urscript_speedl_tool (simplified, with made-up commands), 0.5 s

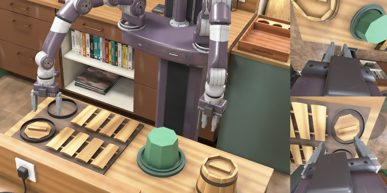R -375 1236 1592, -2 98 -19, -98 1 18, 94. L 282 1137 1393, 0 100 1, -88 -1 47, 28. Base. Camera 2149, 2 59 81, 100 -3 0

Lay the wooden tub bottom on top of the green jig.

right: speedl(in_tool([0.030, 0.073, 0.048, 0.00, 0.06, -0.09]), a=5)
right: rq_move(0)
left: speedl(in_tool([0.011, -0.039, 0.000, 0.00, 0.00, 0.00]), a=5)
left: rq_move(179)
set_base([0.000, 0.000, 0.000])
